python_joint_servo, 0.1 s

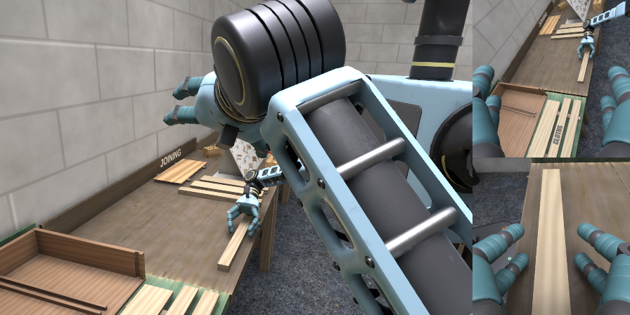R joints -7 40 16 49 101 -95 -34, 320 -421 816, 27 84 -48, 95 -31 0, 53, tips 19 -35 131, 19 34 131, -19 34 131, -19 -34 131. L joints 38 54 -9 127 -66 72 -133, 392 102 1291, 16 -90 -40, -95 -2 -32, 112, tips 19 66 131, 19 -66 131, -19 -66 131, -19 66 131. Torso joints 795. Base. Camera 390 516 1376, -4 -95 -31, -100 3 4
right.servo_j([-0.118, 0.701, 0.275, 0.852, 1.768, -1.656, -0.601])
right.gripper.move(0.053)
right.move_thumb(0.019, -0.035, 0.131)
right.move_index(0.019, 0.034, 0.131)
right.move_middle(-0.019, 0.034, 0.131)
right.move_ring(-0.019, -0.034, 0.131)
left.servo_j([0.664, 0.949, -0.150, 2.223, -1.149, 1.258, -2.315])
left.gripper.move(0.112)
left.move_thumb(0.019, 0.066, 0.131)
left.move_index(0.019, -0.066, 0.131)
left.move_middle(-0.019, -0.066, 0.131)
left.move_ring(-0.019, 0.066, 0.131)
torso.move(0.795)
base.move(0.000, 0.000, 0.000)

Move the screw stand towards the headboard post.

right.servo_j([-0.191, 0.711, 0.322, 0.969, 1.795, -1.657, -0.532])
right.gripper.move(0.052)
right.move_thumb(0.019, -0.034, 0.131)
right.move_index(0.019, 0.033, 0.131)
left.servo_j([0.663, 0.950, -0.148, 2.224, -1.148, 1.258, -2.315])
